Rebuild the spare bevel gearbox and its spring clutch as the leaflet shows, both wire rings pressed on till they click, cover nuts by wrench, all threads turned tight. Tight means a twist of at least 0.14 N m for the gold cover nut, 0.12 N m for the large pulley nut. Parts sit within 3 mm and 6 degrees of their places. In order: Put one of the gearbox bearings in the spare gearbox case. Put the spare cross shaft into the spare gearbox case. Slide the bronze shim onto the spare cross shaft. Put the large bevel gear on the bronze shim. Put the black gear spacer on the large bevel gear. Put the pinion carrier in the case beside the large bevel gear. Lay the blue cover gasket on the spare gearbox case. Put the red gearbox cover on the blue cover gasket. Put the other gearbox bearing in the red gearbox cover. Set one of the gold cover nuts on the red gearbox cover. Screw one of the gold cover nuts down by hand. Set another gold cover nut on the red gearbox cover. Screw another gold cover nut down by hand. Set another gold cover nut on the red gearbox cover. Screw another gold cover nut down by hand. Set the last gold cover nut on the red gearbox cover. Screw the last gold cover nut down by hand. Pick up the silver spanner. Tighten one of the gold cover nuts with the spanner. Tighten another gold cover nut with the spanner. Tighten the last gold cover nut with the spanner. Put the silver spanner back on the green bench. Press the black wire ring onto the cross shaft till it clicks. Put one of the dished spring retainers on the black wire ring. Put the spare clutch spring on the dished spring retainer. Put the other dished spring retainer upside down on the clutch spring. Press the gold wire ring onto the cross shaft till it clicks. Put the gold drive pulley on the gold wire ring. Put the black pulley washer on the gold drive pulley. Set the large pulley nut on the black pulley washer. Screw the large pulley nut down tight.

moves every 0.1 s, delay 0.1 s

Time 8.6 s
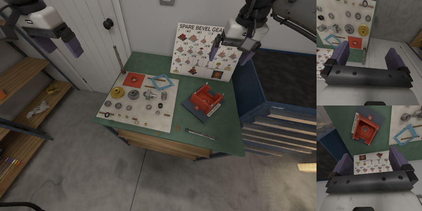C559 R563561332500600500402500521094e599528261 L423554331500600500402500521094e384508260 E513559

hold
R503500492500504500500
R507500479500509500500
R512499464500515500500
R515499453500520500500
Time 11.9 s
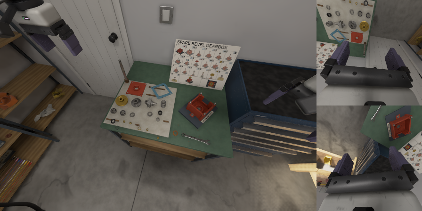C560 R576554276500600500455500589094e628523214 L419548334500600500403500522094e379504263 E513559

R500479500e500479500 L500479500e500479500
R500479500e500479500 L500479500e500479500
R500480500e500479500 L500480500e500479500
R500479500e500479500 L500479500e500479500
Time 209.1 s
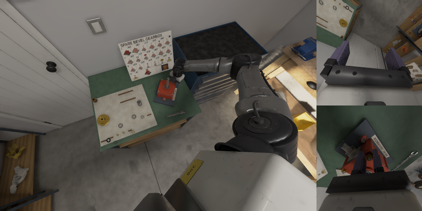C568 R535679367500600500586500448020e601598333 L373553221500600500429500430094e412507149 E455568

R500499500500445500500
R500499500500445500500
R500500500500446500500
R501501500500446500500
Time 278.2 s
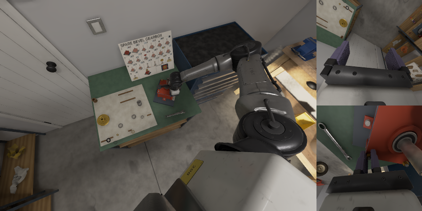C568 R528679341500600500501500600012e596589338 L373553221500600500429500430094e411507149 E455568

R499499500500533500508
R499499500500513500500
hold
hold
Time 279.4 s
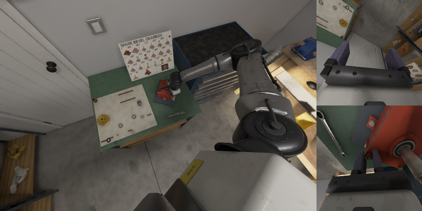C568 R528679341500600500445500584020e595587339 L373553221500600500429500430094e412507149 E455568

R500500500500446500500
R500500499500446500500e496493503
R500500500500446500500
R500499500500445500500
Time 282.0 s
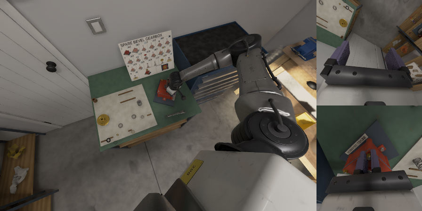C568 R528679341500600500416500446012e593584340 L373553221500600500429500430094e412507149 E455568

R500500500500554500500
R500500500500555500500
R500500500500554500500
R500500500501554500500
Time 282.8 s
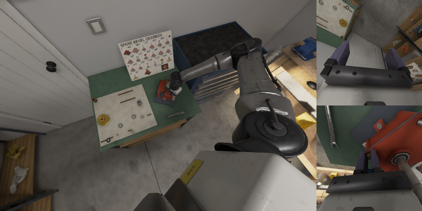C568 R528679341500600500446500584012e595587339 L373553221500600500429500430094e412507149 E455568

R499500500500554500500
R499500500500554500500e501502499
R499499500500551500510
R499499500500533500508
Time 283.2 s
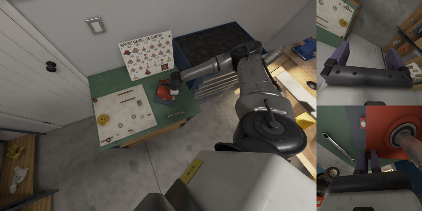C568 R528679341500600500520500598012e596589338 L373553221500600500429500430094e412507149 E455568

hold
R499499500500502500500
R500500500
hold
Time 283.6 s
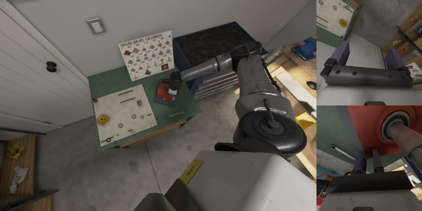C568 R528679341500600500531500595020e596589338 L373553221500600500429500430094e412507149 E455568

R501501500500496500500
R500500500500478500500
R500500500500458500500
R500500500500448500500
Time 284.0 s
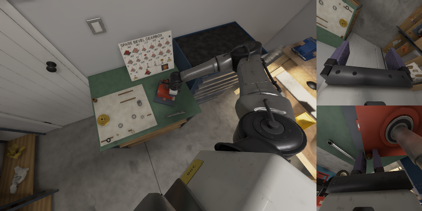C568 R528679341500600500501500600020e596589338 L373553221500600500429500430094e412507149 E455568

R500500500500446500500e497493503
R500500500500445500500
R500499501500445500500
R500500500500446500500
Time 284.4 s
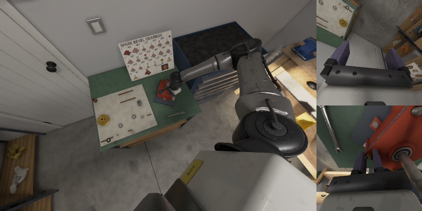C568 R528679341500600500430500571020e595587339 L373553221500600500429500430094e412507149 E455568

R500500500500446500500
R500500500500446500500
R500500499499445500500e495493503
R500500500500446500500
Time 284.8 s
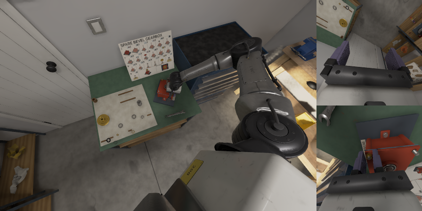C568 R528679341500600500400500501020e594585340 L373553221500600500429500430094e412507149 E455568

R499500501500446500500
R501501500500446500500
R500500500500446500500
R500499500500445500500
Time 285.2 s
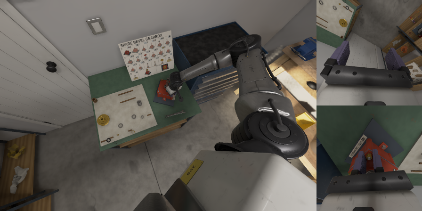C568 R528679341500600500428500430020e593584340 L373553221500600500429500430094e411507149 E455568

R500500500500449500500e495493503
R500500500500468500500
R500499500500487500500
hold
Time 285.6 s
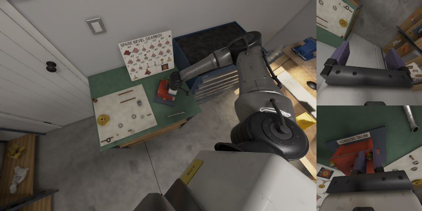C568 R528679341500600500470500405020e592581341 L373553221500600500429500430094e412507149 E455568

R500501500500500500488
hold
R500500500
hold
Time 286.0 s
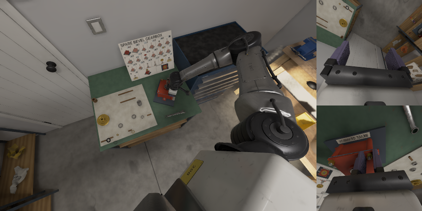C568 R528679341500600500470500405020e592582341 L373553221500600500429500430094e412507149 E455568

hold
hold
R500500500500504500500
R500500500500522500500
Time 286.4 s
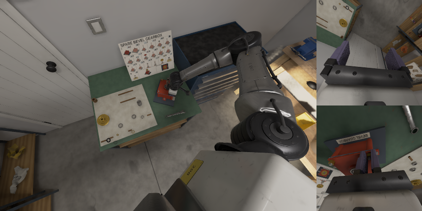C568 R528679341500600500468500405012e592582341 L373553221500600500429500430094e412507149 E455568

R500500500500542500500
R500500500500552500500
R500500500500554500500
R500500500500554500500
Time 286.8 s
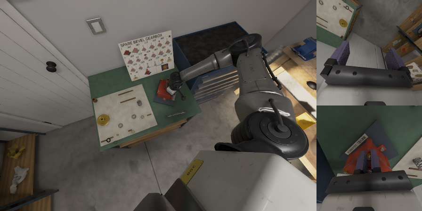C568 R528679341500600500416500446012e593584340 L373553221500600500429500430094e412507149 E455568

R500500500500554500500e501502499
R500500500500554500500
R500500500500555500500
R500500500500555500500
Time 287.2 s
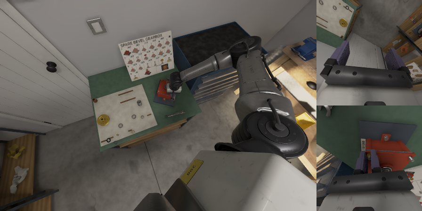C568 R528679341500600500402500522012e594586340 L373553221500600500429500430094e411507149 E455568

R500500500500554500500
R500500500500554500500
R500500500500555500500e501503499
R500500500500555500500
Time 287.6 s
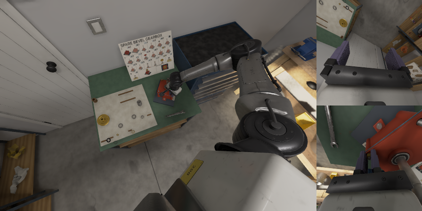C568 R528679341500600500446500584012e596588339 L373553221500600500429500430094e411507149 E455568

R500500500500551500500
R500499500500532500500
R500499500500513500500
hold
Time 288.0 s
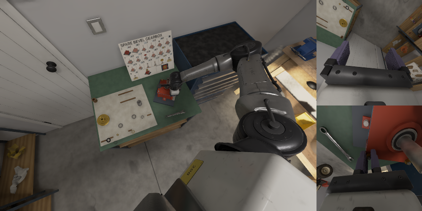C568 R528679341500600500492500600012e596589338 L373553221500600500429500430094e412507149 E455568

hold
hold
hold
hold
R499498500
hold
hold
R499498500500500500510
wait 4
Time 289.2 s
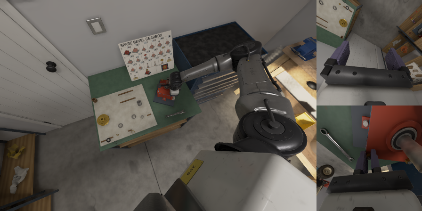C568 R528679341500600500492500600017e596588338 L373553221500600500429500430094e412507149 E455568

R501500500
hold
hold
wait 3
R501501500
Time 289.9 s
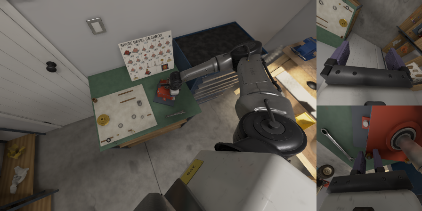C568 R528679341500600500492500600022e596588338 L373553221500600500429500430094e412507149 E455568

hold
hold
hold
R498488499500499500500
R493478496500498500504
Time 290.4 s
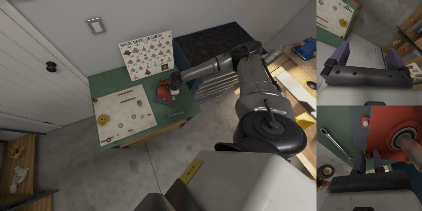C568 R528679341501600500492500600022e597588338 L373553221500600500429500430094e412507149 E455568

R479480486500495500500e489496505
R465492475500492500500e471504509
R456500469500490500500
R455503468500490500500
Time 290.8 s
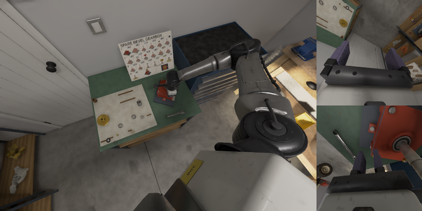C568 R517672334500600500484500599025e587589341 L373553221500600500429500430094e411507149 E455568

R455503468500490500500
R455504468500490500500
R454504468500489500500e449512501
R455504468500490500500
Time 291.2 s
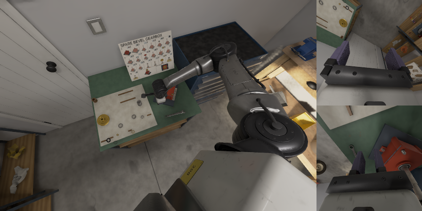C568 R499674321501600500469500595026e567595342 L373553221500600500429500430094e412507149 E455568

R455504468500490501500
R456506468499490501500
R455507468499489500500
R455507468500490500500
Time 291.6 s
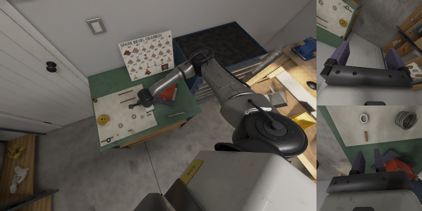C568 R480676307500600500456500590026e546601339 L373553221500600500429500430094e412507149 E455568

R455507468500490500500e449509482
R457508468500490500500
R456509469500490501500
R456510468500490501500
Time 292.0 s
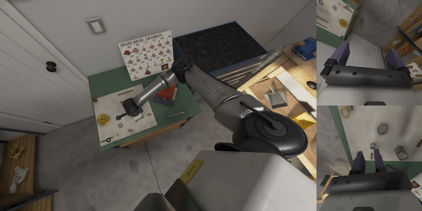C568 R461679294501600500443501582026e525605330 L373553221500600500429500430094e412507149 E455568

R456510468500490500500
R456510468500490500500
R456510469500490501500
R458510470500490501500
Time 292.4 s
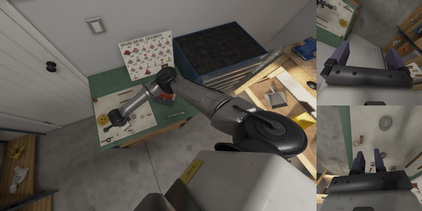C568 R442684281501600500432501573026e507609316 L373553221500600500429500430094e412507149 E455568

R463511473500491501500
R469512478500493500500
R482516487500496500500
R492518494501498501500
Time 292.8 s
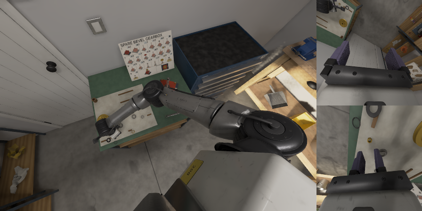C568 R428688271501600499423501564026e496612301 L373553221500600500429500430094e412507149 E455568

R499513500
hold
hold
hold
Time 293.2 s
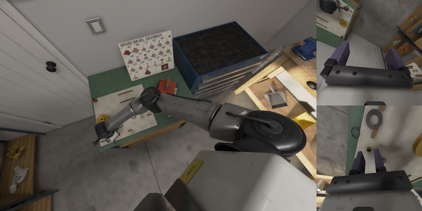C568 R427693270500600500423500563026e496614299 L373553221500600500429500430094e412507149 E455568

hold
hold
hold
R501509500
R502518499
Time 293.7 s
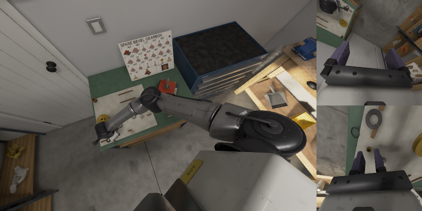C568 R427694270500600500423500564026e496614299 L373553221500600500429500430094e412507149 E455568

R502521499
R500516499
R499509501
R500503500
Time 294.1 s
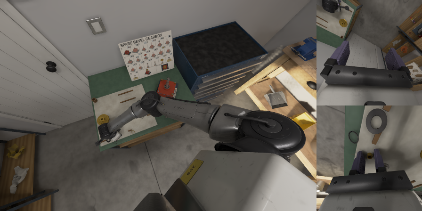C568 R427701270500600500423500564026e496618295 L373553221500600500429500430094e412507149 E455568

hold
R500500500500500500481
hold
hold
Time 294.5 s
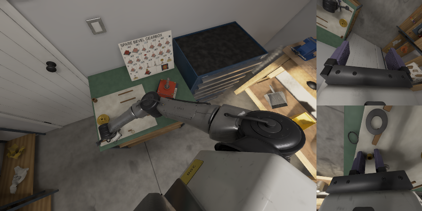C568 R427701270500600500423500564021e496618295 L373553221500600500429500430094e412507149 E455568

hold
hold
hold
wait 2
R502487502
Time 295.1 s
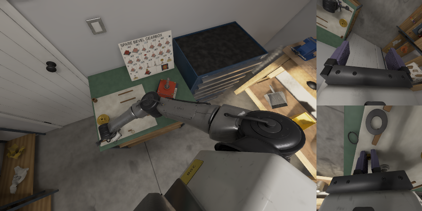C568 R427701270500600500423500564012e496618295 L373553221500600500429500430094e412507149 E455568

R505475506500499500500
R515471518500496500500
R526476528499493499500
R534479535499491499500
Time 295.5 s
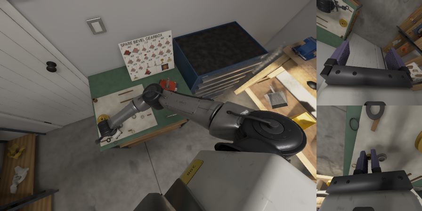C568 R433690276500600500419500559012e501612308 L373553221500600500429500430094e412507149 E455568

R535479537500490499500
R535480538500490500500
R536481537500491500500
R537482538500491499500
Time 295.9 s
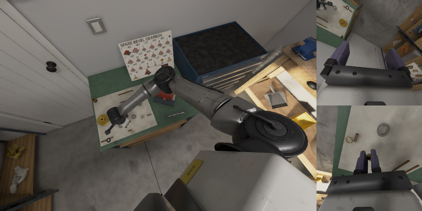C568 R448682291499600500412499548012e516604325 L373553221500600500429500430094e412507149 E455568

R536482538500490499500
R536483538499490499500
R536484538499490500500
R536485539500490500500
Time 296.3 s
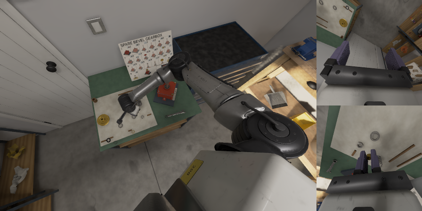C568 R463674307500600499406500535012e532596337 L373553221500600500429500430094e412507149 E455568

R536486539500490500500
R537487539500491499500e540481515
R537489539500491499500e541480513
R536490539500490500500
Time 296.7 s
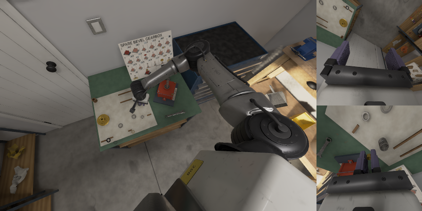C568 R478669323500600500402500521012e550589343 L373553221500600500429500430094e412507149 E455568

R537491539500490500500
R537490539500490500500
R537491539500490500500
R533494535500491500500
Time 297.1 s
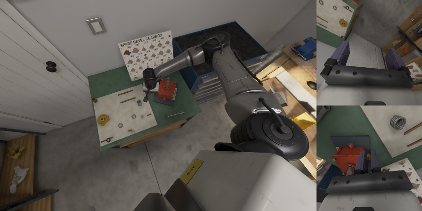C568 R494665340500600499400500506012e567583345 L373553221500600500429500430094e412507149 E455568

R527498529501493500500
R516507518501496499500
R508514508500498499500
R502512502
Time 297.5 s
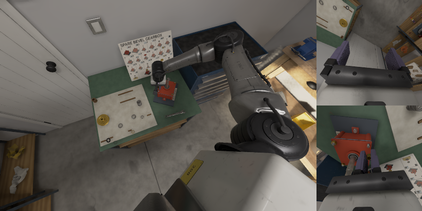C568 R502667348500600500400500499012e574583345 L373553221500600500429500430094e412507149 E455568

R501505500
R500501500
hold
hold
hold
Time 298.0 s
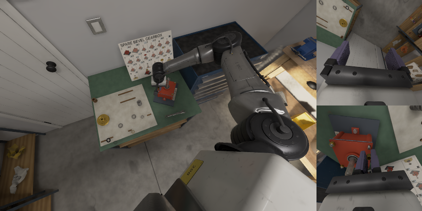C568 R502668348500600500400500499012e574584345 L373553221500600500429500430094e412507149 E455568

hold
R500507500e497500500
R500514500
R500516500
R500514499
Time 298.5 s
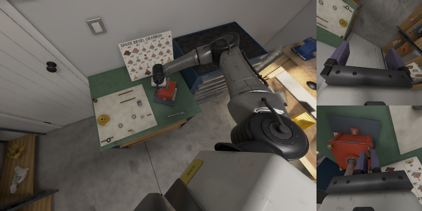C568 R502673348500600499400500499012e572586344 L373553221500600500429500430094e411507149 E455568

R500511500
R500509500
hold
R500502500
